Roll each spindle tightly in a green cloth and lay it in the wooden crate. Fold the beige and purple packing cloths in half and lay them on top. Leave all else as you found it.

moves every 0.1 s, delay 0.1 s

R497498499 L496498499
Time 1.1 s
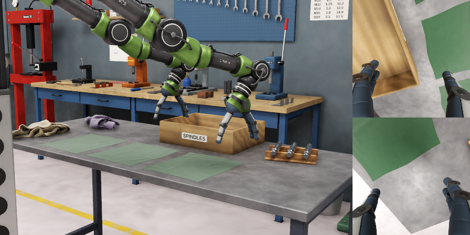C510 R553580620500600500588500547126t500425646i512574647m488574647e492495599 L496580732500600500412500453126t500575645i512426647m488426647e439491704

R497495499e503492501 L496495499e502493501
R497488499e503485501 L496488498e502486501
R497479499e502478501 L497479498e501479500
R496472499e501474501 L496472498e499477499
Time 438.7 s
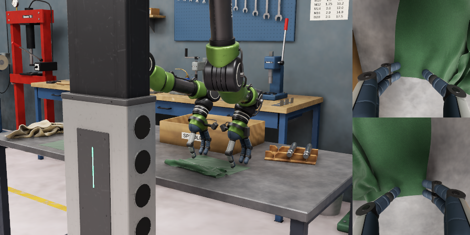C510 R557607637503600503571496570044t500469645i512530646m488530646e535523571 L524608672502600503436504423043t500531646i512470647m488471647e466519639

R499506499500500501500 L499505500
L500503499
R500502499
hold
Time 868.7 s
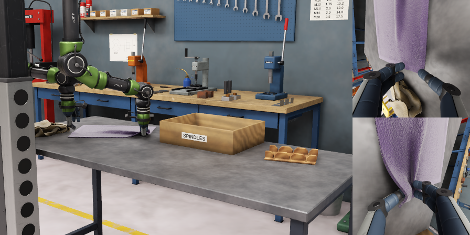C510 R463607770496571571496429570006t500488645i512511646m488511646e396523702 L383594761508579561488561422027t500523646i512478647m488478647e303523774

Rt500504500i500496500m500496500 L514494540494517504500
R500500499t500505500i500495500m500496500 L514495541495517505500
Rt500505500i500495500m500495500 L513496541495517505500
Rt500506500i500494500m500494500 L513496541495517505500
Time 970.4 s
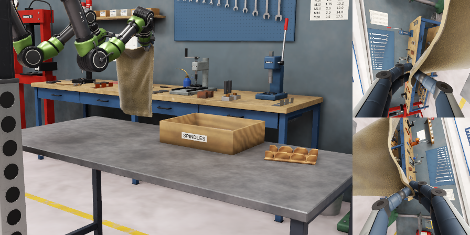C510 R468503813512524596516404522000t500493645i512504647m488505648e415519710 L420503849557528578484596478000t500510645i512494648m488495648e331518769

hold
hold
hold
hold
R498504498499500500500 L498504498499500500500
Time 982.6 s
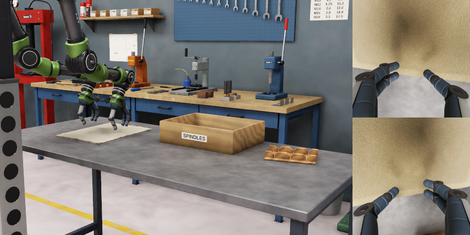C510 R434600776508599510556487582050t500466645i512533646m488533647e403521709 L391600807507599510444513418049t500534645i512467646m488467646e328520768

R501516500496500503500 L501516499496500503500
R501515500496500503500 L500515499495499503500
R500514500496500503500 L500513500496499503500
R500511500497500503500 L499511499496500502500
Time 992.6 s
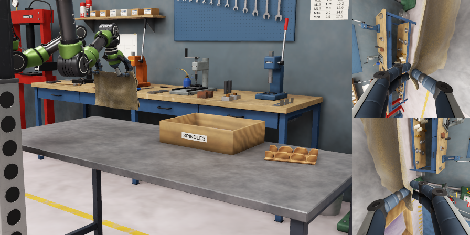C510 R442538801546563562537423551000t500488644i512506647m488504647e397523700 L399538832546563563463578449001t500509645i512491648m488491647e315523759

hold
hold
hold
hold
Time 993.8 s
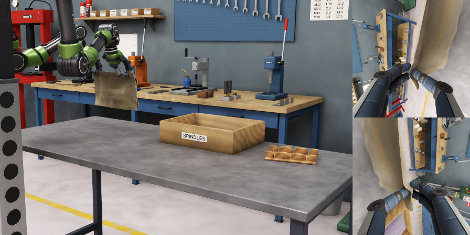C510 R442538800546563563537422551000t500488644i512506647m488504647e397524699 L399538832546563563463578450001t500509645i512491648m488491647e315523759

hold
hold
hold
hold
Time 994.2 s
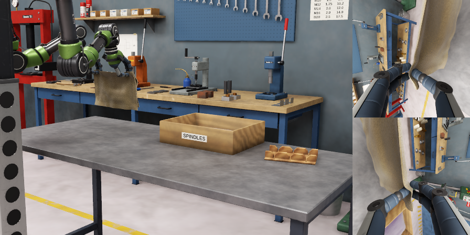C510 R442538800546563563537422551000t500488644i512506647m488504647e397524699 L399538832546563563463578450001t500509645i512491648m488491647e315523759

hold
hold
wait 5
R500497500 L499498499
R500495500501500500500 L500495500
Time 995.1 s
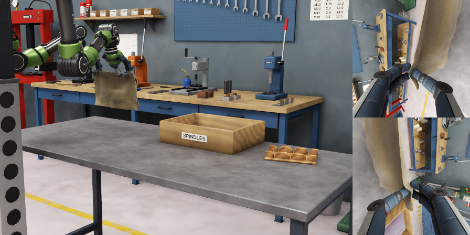C510 R442538800546563563537422551000t500488644i512506647m488504647e397524699 L399538832546563563463578450001t500509645i512491648m488491647e315523759

R501491502502500499500 L501491502501500499500
R502489502 L502488503502500498500
R502488502502500498500 L501488503
R501490502 L501490502502500499500
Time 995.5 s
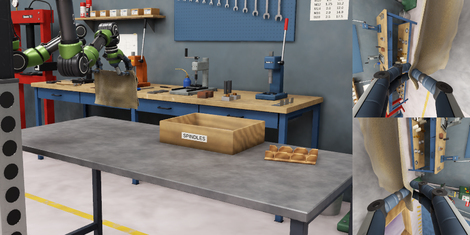C510 R442536801547562563536421550000t500488644i512506647m488504647e397523700 L399536833547562563463579450001t500509645i512491648m488491647e316523760

R500493501502500499500
hold
hold
hold
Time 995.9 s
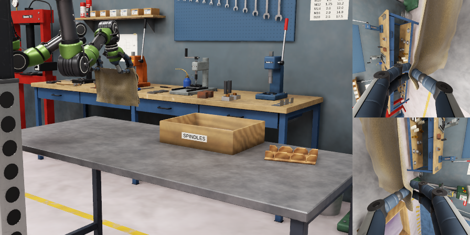C510 R443534802547560564536420549000t500489644i512506647m488504647e397523701 L400534834547561564464580451001t500509645i512491648m488491647e317523760

hold
hold
hold
B500499500
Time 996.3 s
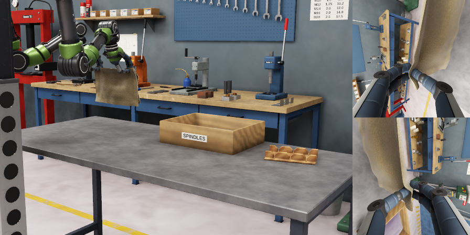C510 R443534802547560565536420548000t500489644i512506647m488504647e397523701 L400534834547560564464580451001t500509645i512491648m488491647e317523760

B500496500
B501490500
B502482500
R502500497 B504474500
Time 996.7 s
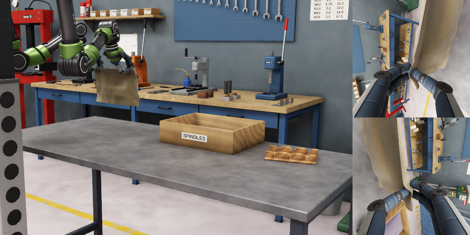C510 R444534801547560564535420548000t500489644i512506647m488504647e399523700 L400534833547560564464580451001t500509645i512491648m488491647e318523759

L503499496501500500500 B504468500
B505462500
L501499498 B506455499
B507449499
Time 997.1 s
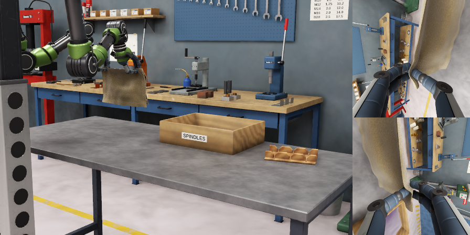C510 R455534795547560564536420548000t500489644i512506647m488504647e410523693 L412534827547560564464580452001t500509645i512491648m488491647e329523753

B507445500
B507441500
B508437500
B508433499
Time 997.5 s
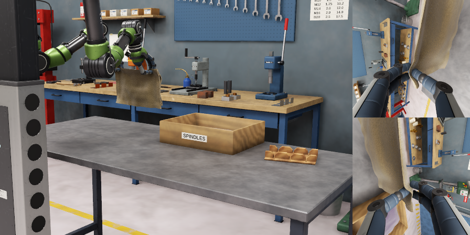C510 R474534784547560564536420548000t500489644i512506647m488504647e429523683 L431534816548560564464580452001t500509645i512491648m488491647e348523742

B509431499
L501499498 B509429499
B509428500
B509427500
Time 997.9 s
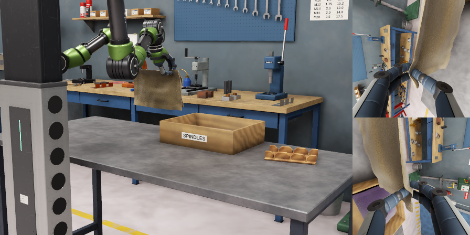C510 R500534770547560564536420548000t500489644i512506647m488504647e454523669 L456534802548560564464580452001t500509645i512491648m488491647e373523729

B509428500
B509429499
B509432499
B509434499
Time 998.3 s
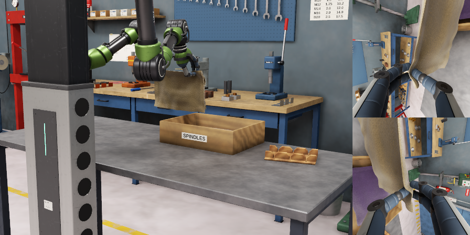C510 R523534757547560564536420548000t500489644i512506647m488504647e480523654 L480534789548560564464580452001t500509645i512491648m488491647e399523714

B508438500
B507441500
B507446500
B506451500
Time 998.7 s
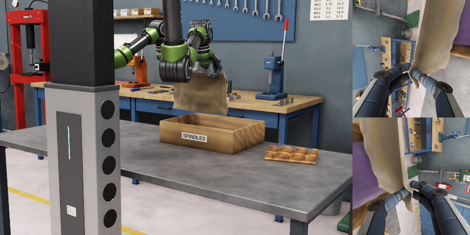C510 R549534742547560564536420548000t500489644i512506647m488504647e503523641 L506534774548560564464580452001t500509645i512491648m488491647e422523701

B505457500
B504464499
B504470499
B503477500
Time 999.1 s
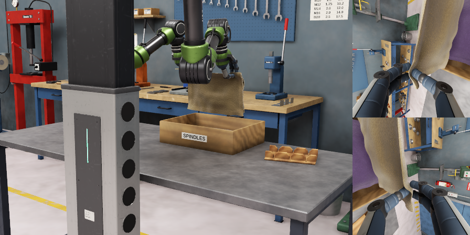C510 R565534733547560564536420548000t500489644i512506647m488504647e519523632 L522534765548560564464580452001t500509645i512491648m488491647e438523692

B502484500
B501492500
hold
hold
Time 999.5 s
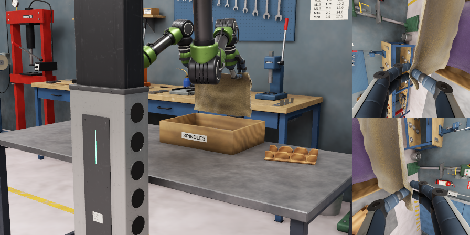C510 R572534729548560564536420548000t500489644i512506647m488504647e525523628 L529534761548560564464580452001t500509645i512491648m488491647e444523689

hold
hold
hold
hold
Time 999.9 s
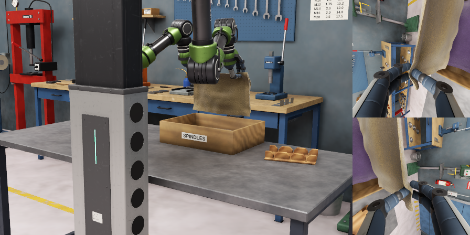C510 R571534730548560564536420548000t500489644i512506647m488504647e525523628 L528534762548560564464580452001t500509645i512491648m488491647e444523689

hold
hold
hold
hold
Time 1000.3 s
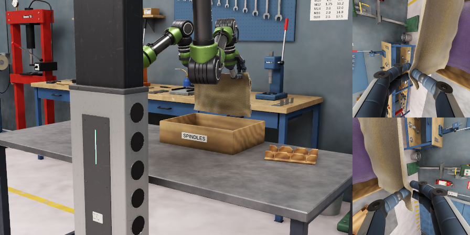C510 R571534729548560564536420548000t500489644i512506647m488504647e525523628 L528534761548560564464580452001t500509645i512491648m488491647e444523689

hold
hold
hold
hold
